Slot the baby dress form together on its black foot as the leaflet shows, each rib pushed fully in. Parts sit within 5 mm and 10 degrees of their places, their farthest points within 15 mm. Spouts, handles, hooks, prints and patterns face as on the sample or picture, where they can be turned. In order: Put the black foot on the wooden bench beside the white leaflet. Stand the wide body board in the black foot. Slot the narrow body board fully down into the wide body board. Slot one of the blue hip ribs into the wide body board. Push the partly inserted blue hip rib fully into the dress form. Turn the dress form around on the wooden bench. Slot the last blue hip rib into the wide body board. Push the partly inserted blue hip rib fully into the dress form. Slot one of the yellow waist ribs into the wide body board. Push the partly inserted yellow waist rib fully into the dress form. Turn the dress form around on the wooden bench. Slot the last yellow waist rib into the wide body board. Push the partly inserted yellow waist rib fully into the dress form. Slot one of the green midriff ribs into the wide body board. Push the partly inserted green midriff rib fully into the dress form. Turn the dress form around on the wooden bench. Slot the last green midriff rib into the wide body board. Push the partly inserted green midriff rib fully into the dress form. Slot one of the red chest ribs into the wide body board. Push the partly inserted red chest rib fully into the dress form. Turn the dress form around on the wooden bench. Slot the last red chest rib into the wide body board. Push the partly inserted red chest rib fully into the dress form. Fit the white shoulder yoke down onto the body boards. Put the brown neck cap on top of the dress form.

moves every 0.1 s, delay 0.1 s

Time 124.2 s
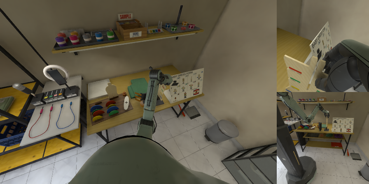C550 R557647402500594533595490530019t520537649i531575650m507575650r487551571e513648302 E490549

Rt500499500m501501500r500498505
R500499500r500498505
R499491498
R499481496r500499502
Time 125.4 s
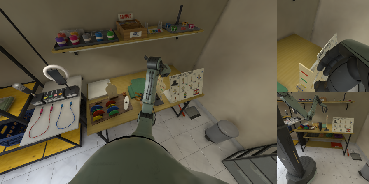C550 R540621400491595530584492553022t519535649i531577650m508577650r487549580e512640313 E490549

R455500508499482502500t500502500i500499500m500499500r500499500
R455502508499481502500t500503499i500497499m500497499r500500499
R455503509499481502500t499498500i501501500m500500501r500500501
R455504509499482502500
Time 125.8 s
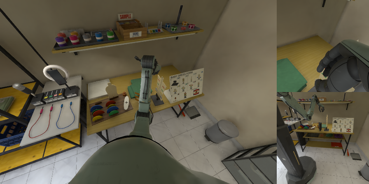C550 R519622403481595524567494574016t520539648i530574649m508574649r487548579e507639314 E490549

R454505509499482502500t500498501
R454506509499482502500
R453507509499481502500m500500499
R453507508499481503500
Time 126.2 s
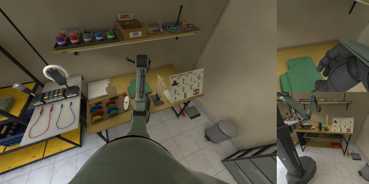C550 R499624406474595516544497590019t519537649i531575650m508575650r487548580e502638315 E490549

R454507508500482503500
R454507508500482502500
R453508508500482502500
R452509508500482503500
